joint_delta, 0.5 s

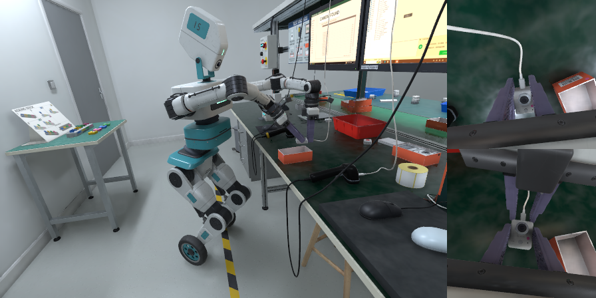R joints 105 -2 -111 93 -120 61 -90, 529 125 812, 61 22 -76, 33 -94 0, 44. L joints 96 22 -97 67 98 -88 65, 569 141 807, -1 -1 -100, 34 -94 0, 30. Torso joints 220. Base. Camera 770 -1007 1207, -50 79 -35, 86 50 -10

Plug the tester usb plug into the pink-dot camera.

R500500500501499500501490 L513499508497506483499500
